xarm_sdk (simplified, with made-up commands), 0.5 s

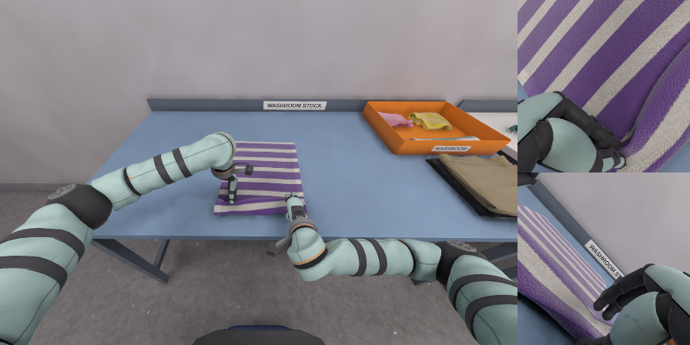R 485 -95 826, 53 -1 -85, 85 -2 53, 31, tips 13 18 105, 18 61 105, 3 61 105. L 511 87 828, -54 1 -84, -84 2 54, 0, tips 14 -30 105, 18 -43 106, 3 -41 105. Base. Head 0 34. Camera 191 0 1295, 69 0 -73, 0 -100 0
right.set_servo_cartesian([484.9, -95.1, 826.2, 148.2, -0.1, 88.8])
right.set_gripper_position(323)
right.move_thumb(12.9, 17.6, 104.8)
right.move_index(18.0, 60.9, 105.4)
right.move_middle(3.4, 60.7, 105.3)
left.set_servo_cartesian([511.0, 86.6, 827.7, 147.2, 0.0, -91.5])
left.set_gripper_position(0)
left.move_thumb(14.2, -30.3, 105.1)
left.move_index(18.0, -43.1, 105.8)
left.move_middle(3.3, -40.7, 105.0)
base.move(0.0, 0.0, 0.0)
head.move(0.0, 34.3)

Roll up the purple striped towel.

right.set_servo_cartesian([488.5, -95.3, 823.6, 148.1, -0.1, 88.8])
right.set_gripper_position(102)
right.move_thumb(13.1, 30.2, 103.3)
right.move_index(17.9, 49.6, 104.4)
right.move_middle(3.4, 50.9, 104.3)
left.set_servo_cartesian([510.8, 86.6, 827.8, 147.2, 0.0, -91.5])
left.move_thumb(19.0, -70.1, 80.4)
left.move_index(13.9, -15.1, 88.8)
left.move_middle(4.8, -28.1, 97.0)
base.move(0.3, 0.0, 0.0)
head.move(0.0, 34.2)
